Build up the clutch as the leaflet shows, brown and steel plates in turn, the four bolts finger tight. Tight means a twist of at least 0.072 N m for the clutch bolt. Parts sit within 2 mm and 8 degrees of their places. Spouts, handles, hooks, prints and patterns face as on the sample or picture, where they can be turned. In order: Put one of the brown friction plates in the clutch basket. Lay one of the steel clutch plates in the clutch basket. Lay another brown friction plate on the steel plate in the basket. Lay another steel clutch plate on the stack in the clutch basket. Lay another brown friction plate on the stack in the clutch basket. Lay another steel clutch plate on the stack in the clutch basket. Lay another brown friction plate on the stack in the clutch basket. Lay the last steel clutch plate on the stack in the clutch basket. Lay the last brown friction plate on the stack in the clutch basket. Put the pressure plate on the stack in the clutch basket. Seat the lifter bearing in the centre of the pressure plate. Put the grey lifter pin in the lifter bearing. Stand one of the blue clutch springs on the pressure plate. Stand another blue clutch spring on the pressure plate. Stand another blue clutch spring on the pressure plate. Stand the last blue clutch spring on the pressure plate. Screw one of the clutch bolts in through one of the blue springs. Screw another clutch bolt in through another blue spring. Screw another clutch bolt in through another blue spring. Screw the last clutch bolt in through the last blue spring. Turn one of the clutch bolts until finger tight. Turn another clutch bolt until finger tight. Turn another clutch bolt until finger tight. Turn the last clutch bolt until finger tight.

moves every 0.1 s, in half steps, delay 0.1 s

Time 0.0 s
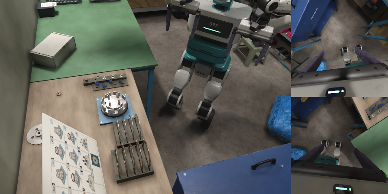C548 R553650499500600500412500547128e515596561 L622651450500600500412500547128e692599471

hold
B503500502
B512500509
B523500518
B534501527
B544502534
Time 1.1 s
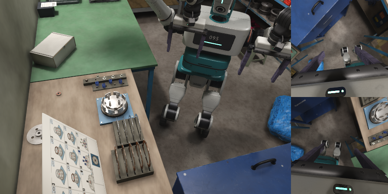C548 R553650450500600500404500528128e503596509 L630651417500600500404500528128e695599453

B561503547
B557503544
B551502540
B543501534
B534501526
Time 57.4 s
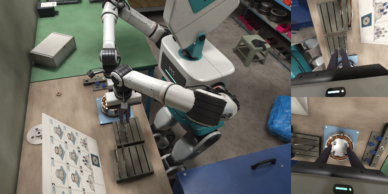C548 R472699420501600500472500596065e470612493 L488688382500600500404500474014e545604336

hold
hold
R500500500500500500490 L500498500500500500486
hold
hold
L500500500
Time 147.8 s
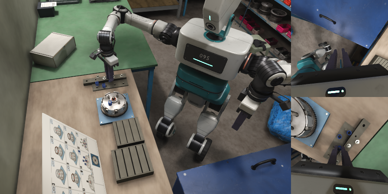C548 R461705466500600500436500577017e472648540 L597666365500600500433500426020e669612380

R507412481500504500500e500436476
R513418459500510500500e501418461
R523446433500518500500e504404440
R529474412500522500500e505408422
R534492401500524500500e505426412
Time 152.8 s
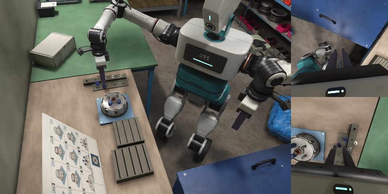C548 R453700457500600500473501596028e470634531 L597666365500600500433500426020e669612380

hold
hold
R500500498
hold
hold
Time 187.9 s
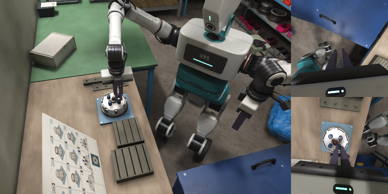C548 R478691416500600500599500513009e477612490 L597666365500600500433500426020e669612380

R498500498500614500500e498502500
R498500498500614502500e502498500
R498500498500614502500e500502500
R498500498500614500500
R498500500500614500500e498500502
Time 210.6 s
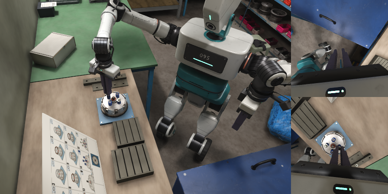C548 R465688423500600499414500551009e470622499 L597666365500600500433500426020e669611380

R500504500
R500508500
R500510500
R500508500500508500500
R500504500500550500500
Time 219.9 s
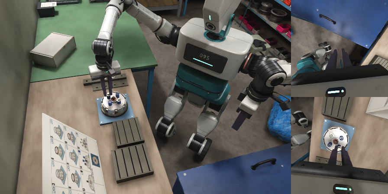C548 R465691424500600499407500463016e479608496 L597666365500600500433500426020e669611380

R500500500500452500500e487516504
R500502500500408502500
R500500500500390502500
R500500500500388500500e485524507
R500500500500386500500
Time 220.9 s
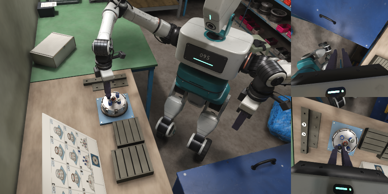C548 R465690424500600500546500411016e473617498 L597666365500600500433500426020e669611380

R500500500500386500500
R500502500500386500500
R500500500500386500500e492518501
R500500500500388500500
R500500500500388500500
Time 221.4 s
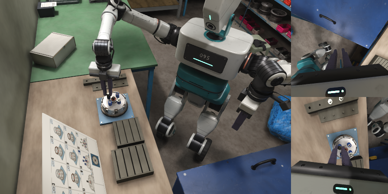C548 R465691424500600500600500500016e470621499 L597666365500600500433500426020e669611380

R500500500500386500500
R500500500500386500500
R500500500500386502500
R500500500500386502500e500498500
R500500500500386500500e504490497
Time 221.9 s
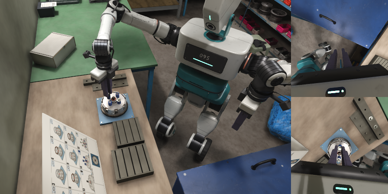C548 R465690423500600499546501589016e469624499 L597666365500600500433500426020e669611380

R500500500500388500500
R500500500500388500500
R500500500500386500500e500500500
R500500500500394502484
R500500500500434502500
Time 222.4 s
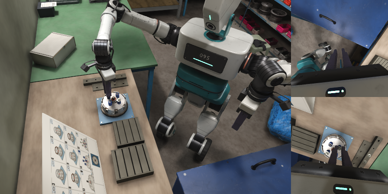C548 R465691424500600499443501582016e470623499 L597666365500600500433500426020e669611380

hold
R500500500
R500500500500500500500
hold
hold
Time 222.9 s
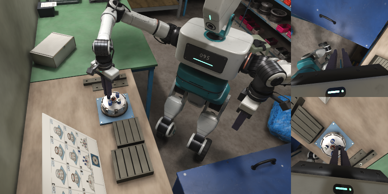C548 R465691423500600499422500562009e470623499 L597666365500600500433500426020e669611380

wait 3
R500500502500548500500
R500500502500598500500
R500500500500612500500e506488497
R500500500500612498500
R500500500500614498500
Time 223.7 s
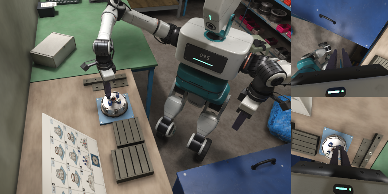C548 R465691424499600499468500595009e471621499 L597666365500600500433500426020e669611380

R500500500500614500500
R500500500500614500500e508486499
R500500498500614500500
R500500498500614498500
R500500498498612500500
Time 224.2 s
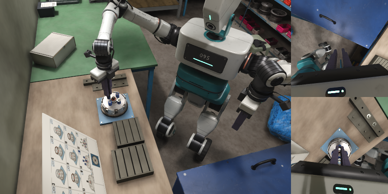C548 R465691424500600500570500572009e473616498 L597666365500600500433500426020e669611380

R500500498498612500500e510484498
R499500496500614500500
R499500496500614500500e511482494
R497500496498614500500e502496500
R497500496498614500500e500498502
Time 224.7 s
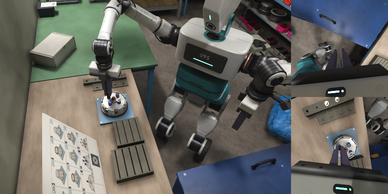C548 R465691424500600500596500471009e476611497 L597666365500600500433500426020e669611380

R497500496498614500500e500500500
R497500496500614502500e498504500
R495500497500612500500e498504500
R496500499498612500500e500500502
R496500499500614502500e500498502
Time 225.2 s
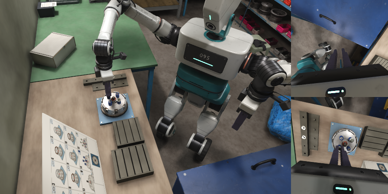C548 R465691424501600500519500402009e476611497 L597666365500600500433500426020e669611380

R496500499500614502500e500500500
R496500499500614500500e500500500
R496500501500614500500
R496500501500606500510e511482496
R496500501500566502507
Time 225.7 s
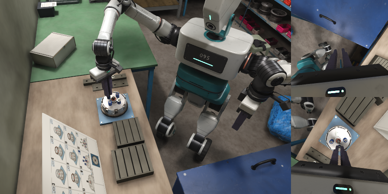C548 R465691423501600499422500438009e477610497 L597666365500600500433500426020e669611380

hold
hold
hold
hold
R502500500500492500500
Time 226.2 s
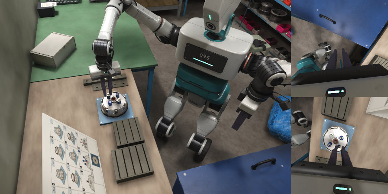C548 R465691424500600499407499463016e478609497 L597666365500600500433500426020e669611380

R502500500500452500500
R500500500500408500500
R498500500500390500500e483526507
R500500500500388500500
R500500500500386502500
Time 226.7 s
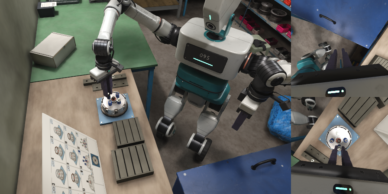C548 R465691423500600499443499418016e476612497 L597666365500600500433500426020e669611380

R500500500500386502500e487522504
R500500502500386500500
R500502500500386500500
R500500500500388502500e490518502
R500500500500388500500
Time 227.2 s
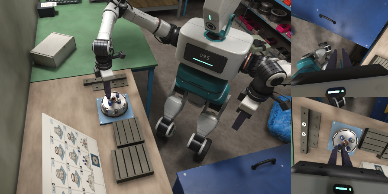C548 R465691424500600499547500412016e472617498 L597666365500600500433500426020e669611380

R500500500500386500500
R500500500500386500500
R500500500500386500500e492518501
R500502500500388500500
R500500500500388500500
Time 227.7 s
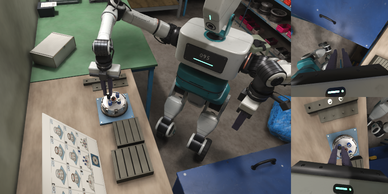C548 R465691424500600500600500500016e470622499 L597666365500600500433500426020e669611380

R500500500500386502500
R500500500500386502500
R500500500500386500500
R500500500500386500500e502492500
R500500500500386500500
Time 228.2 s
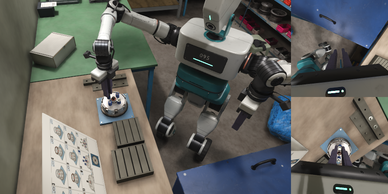C548 R465691424500600500546501589016e469624499 L597666365500600500433500426020e669611380

R500500500500386500500
R500500500500388500500e502498500
R500500500500388502500
R500498500500394502484
R500500500500434500500
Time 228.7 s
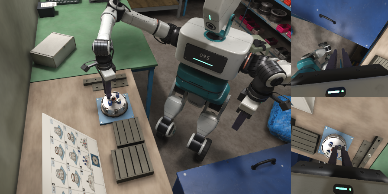C548 R465691423500600499443501582016e470623499 L597666365500600500433500426020e669611380

R500500500500478500500
hold
hold
hold
hold
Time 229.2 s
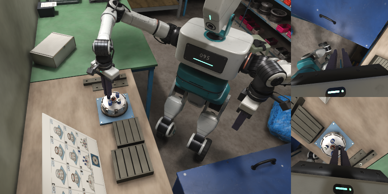C548 R465691423500600499422500562009e469623499 L597666365500600500433500426020e669611380

hold
R500500500500548500500
R500500500500596500500
R500500500500612498500e506488497
R500500500500614498500
R500500500500614500500
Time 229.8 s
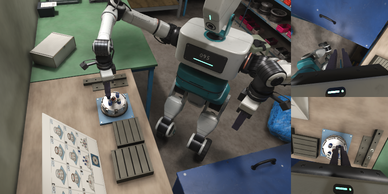C548 R465691424500600499479501598009e471621499 L597666365500600500433500426020e669611380

R500500500500614500500e506488497
R500500500500614498500
R500500498500612498500
R500500498500612500500
R500500498500614500500e510484498
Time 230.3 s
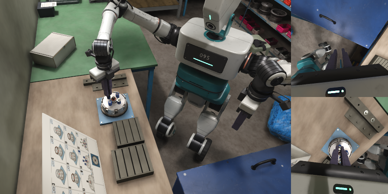C548 R465691424500600500577500564009e473617498 L597666365500600500433500426020e669611380

R500500498500614500500
R500500498500614500500
R500500498498614500500e511482496
R497500496500614502500e502496500
R497500496500614500500
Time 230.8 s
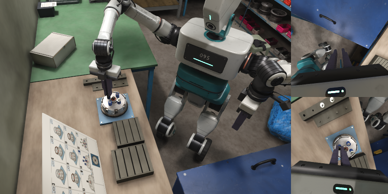C548 R465691424500600500592500461009e476611497 L597666365500600500433500426020e669611380

R497500496498612500500e500500502
R498500498498612502500e500502502
R498500498500614500500e498502502
R498500498500614500500e500498500
R496500499500614500500e498502500
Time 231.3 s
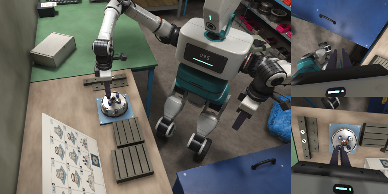C548 R465691424501600500508500400009e476611497 L597666365500600500433500426020e669611380

R496500499500614500500e502498500
R496500499500614502500e500500500
R496500501500614502500
R498500500500604500510e508488497
R498500500500564500507
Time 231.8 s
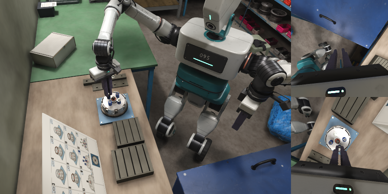C548 R465691423500600499416500446009e477610497 L597666365500600500433500426020e669611380

R498500500500522500500
hold
R500500500500492500500
R500500500500452502500
R500500500500408502500
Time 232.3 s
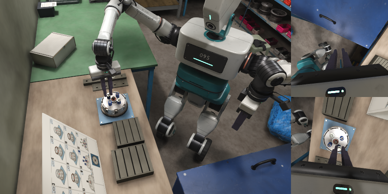C548 R465691423500600499410500456016e477609497 L597666365500600500433500426020e669611380

R500502500500390500500e485526505
R500502500500386500500
R500500502500386500500
R500498500500386502500e487520504
R500500500500386502500
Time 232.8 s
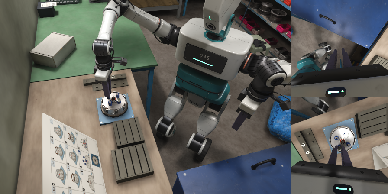C548 R465691424500600499494499400016e474614498 L597666365500600500433500426020e669611380

R500502500500388500500
R500500500500388500500e490520502
R500500500500386500500
R500500500500386500500
R500500500500386500500e492516501
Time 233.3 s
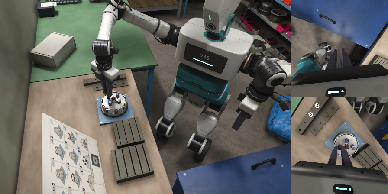C548 R465691424500600500586500448016e471620499 L597666365500600500433500426020e669611380

R500500500500386502500
R500500500500388500500
R500500500500388500500
R500500500500386500500
R500500500500386500500
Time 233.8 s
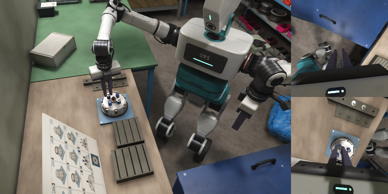C548 R465691424500600500586500552016e470623499 L597666365500600500433500426020e669611380

R500500500500386500500
R500502500500386500500e504492499
R500500500500386502500
R500498500500388502500
R500500500500388500500e500498500
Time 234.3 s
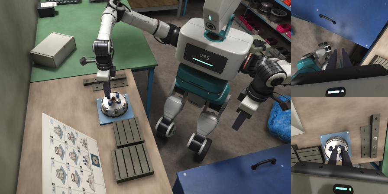C548 R465691423499600499493500600016e470623499 L597666365500600500433500426020e669611380

R500500500500386500500
R500500500500394500484
R500502500500434500500
R500500500
hold
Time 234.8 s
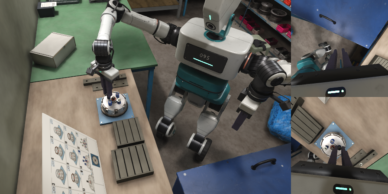C548 R465691423500600499422501562016e469623499 L597666365500600500433500426020e669611380

hold
hold
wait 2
R500500500500548500500
R500500500502596500500e504492497
R500500500502612500500
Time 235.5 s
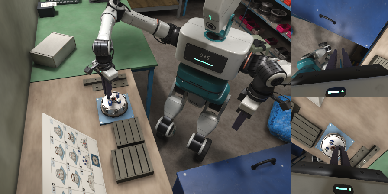C548 R465691423500600499440501580009e470623499 L597666365500600500433500426020e669611380

R500500500500612500500
R500500500500612500500
R500500500500614500500e506488501
R500500500498614500500
R500500498498614500500
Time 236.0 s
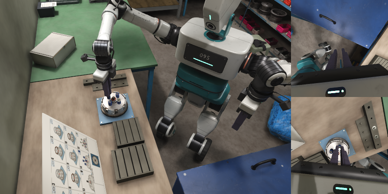C548 R465691424500600500543500590009e471619498 L597666365500600500433500426020e669611380

R500500498500614500500
R500500498500614500500e510486496
R500500498498612500500
R500500498498612500500
R499500496500614500500
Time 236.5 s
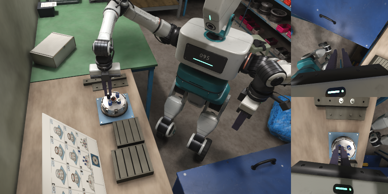C548 R465691424500600500600500504009e474614498 L597666365500600500433500426020e669611380

R497500496500614500500e510486496
R497500496498614500500e500498502
R497500496498614500500e496504503
R497500496498612500500e498502502
R498500498500612500500e498502502
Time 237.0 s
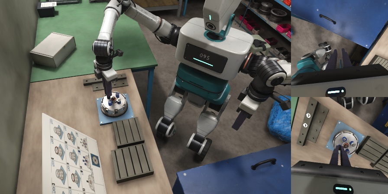C548 R465691424500600500550500413009e476611497 L597666365500600500433500426020e669611380

R496500499500606500500e500500500
R496500499500600500500e502496500
R496500499500590502500e498502500
R496500499500582502500
R496500499500574500500e504496499
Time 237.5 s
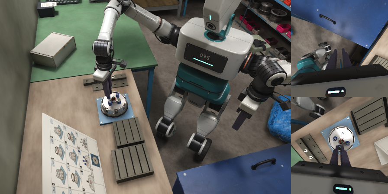C548 R465691424500600500459500409009e476611497 L597666365500600500433500426020e669611380

R498500500500562500500e494508503
R498500500500538502500
hold
hold
hold
